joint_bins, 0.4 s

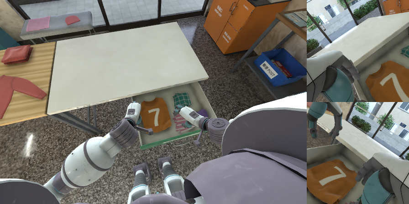R joints 4 78 -62 141 -32 -47 91, 280 -229 827, 16 11 -98, 94 28 19, 57, tips 21 19 153, 30 96 155, 6 97 154. L joints 14 36 -58 138 -14 -79 57, 358 7 852, 11 -8 -99, -97 19 -13, 56, tips 21 -20 153, 30 -96 155, 6 -97 154. Torso joints 553. Base. Head -15 64. Camera 108 -16 1512, 42 -11 -90, -26 -97 0

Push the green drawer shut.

114 136 127 128 92 120 155 121 128 128 128 128 128 128 128 128 128 129 155 146 131 143 153 134 122 128 128 128 128 128 128 128 128 128 128 128 128 128 128 128
